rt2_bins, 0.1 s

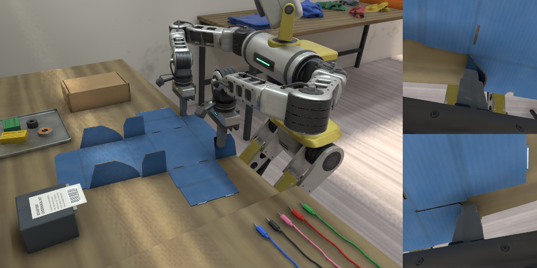R 311 -199 12, 0 -1 -100, 0 -100 1, 0. L 311 111 59, 0 -6 -100, 0 -100 6, 0. Base. Camera 731 883 607, -36 -78 -51, -91 41 1

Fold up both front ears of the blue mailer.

0 128 128 128 128 128 128 255 128 122 120 123 128 128 255 128 128 128
